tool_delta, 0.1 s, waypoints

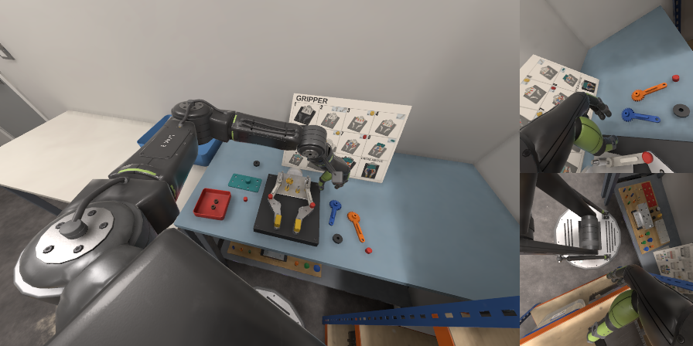R 200 669 -231, 18 76 -63, -23 65 72, 96, tips 15 -12 123, 21 106 124, 4 106 125, -13 107 122, -28 104 102. L 232 466 348, 0 100 0, -97 0 -26, 37, tips 15 -22 124, 23 -72 125, 6 -75 125, -10 -41 66, -22 -39 60. Base. Head 33 49. Camera 1425, 0 76 65, 100 0 0

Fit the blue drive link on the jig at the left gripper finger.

R500500500 L526454541501500502488t500494500i500507500m500507499r500500499l500500500 B500500500 E496499
